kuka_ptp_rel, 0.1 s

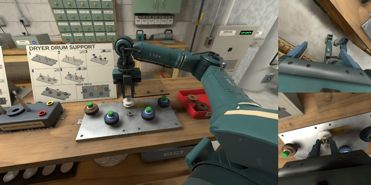R joints 96 53 -82 101 -83 102 -104, 458 -257 87, -1 0 -100, -47 -89 0, 29. L joints -6 132 43 106 141 -104 41, 309 271 301, 0 1 -100, 0 -100 -1, 110. Torso joints 253. Base. Head -37 34. Camera 100 -53 379, 66 -49 -56, -60 -80 0

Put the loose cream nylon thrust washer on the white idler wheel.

R: PTP_REL {A1 -0.46, A2 0.11, A3 -0.03, A4 0.16, A5 -0.34, A6 -0.33, A7 -0.02}
R: GRIP(0.0)
L: PTP_REL {A1 0.01, A2 0.05, A3 0.03, A4 -0.19, A5 0.04, A6 -0.13, A7 -0.08}
SET_torso({t1 -1.0})
